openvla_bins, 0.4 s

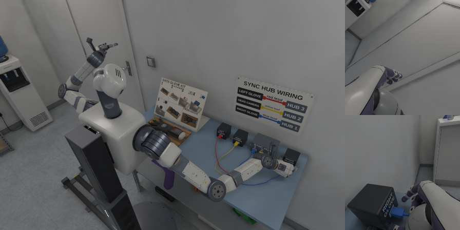R 647 288 1213, 50 19 85, 78 32 -53, 33, tips 15 15 124, 15 82 125, 7 43 66, -10 42 59, -22 41 53. L -394 -446 1359, 60 -56 57, 76 18 -63, 96, tips 15 12 123, 21 -106 124, 4 -106 125, -13 -107 122, -28 -104 102. Base. Camera 1068, -9 -78 -62

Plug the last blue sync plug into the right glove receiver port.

100 116 80 128 128 128 100 128 128 128 128 127 129 128 127 133 128 128 129 128 127 130 128 128 128 128 128 128 255 128 128 128 128 128 128 128 128 128 128 128 128 128 128 128 128 128 128
